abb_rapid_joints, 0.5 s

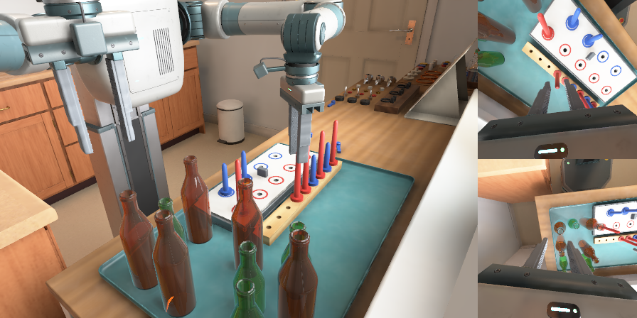R joints 103 66 -79 117 -74 108 -111, 485 -382 313, 0 0 -100, 26 97 0, 50. L joints 91 15 -90 92 -90 90 -52, 602 -5 156, 0 0 -100, -77 64 0, 36. Torso joints 713. Base. Camera 909 -606 498, -55 69 -47, 80 60 -5
T_ROB_R: MoveAbsJ [103.1,65.8,-78.7,116.6,-74.2,108.3,-111.3], vmax, fine, tool0;
T_ROB_R: g_MoveTo 50.1;
T_ROB_L: MoveAbsJ [90.7,14.9,-89.7,92.4,-89.5,90.4,-52.3], vmax, fine, tool0;
T_ROB_L: g_MoveTo 36.0;
Set_torso [713.1];
Set_base [0.0,0.0,0.0];

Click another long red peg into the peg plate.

T_ROB_L: MoveAbsJ [87.7,14.8,-91.5,92.2,-92.6,87.9,-52.4], vmax, fine, tool0;
